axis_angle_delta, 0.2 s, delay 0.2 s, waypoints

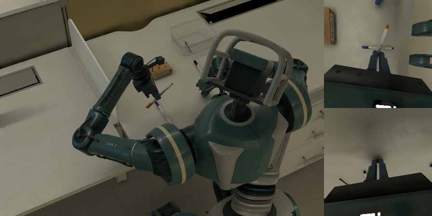R 409 -152 21, 31 4 -95, -12 99 0, 8. L 414 63 112, -9 -40 -91, -98 18 1, 8. Base. Camera -682 635 1466, 58 -31 -76, -47 -88 0

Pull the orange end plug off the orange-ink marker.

right position: -0.1 0.1 -0.3; gripper: 0.0
left position: 0.0 0.0 0.0; rotation: 0.08 -0.32 -0.94 0.3; gripper: 0.0
base: 0.0 0.0 0.0
